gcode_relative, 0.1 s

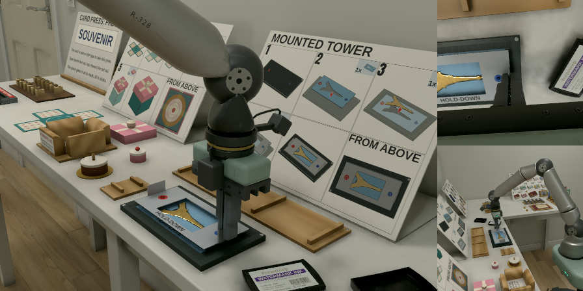R 442 -313 35, -1 1 -100, 0 -100 -1, 1. Base. Camera 59 -741 379, 61 71 -35, 76 -64 1

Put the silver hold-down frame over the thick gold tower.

G91 G1 X0.1 Y0.1 Z-1.6 A0.0 B0.0 C0.0 S0.4
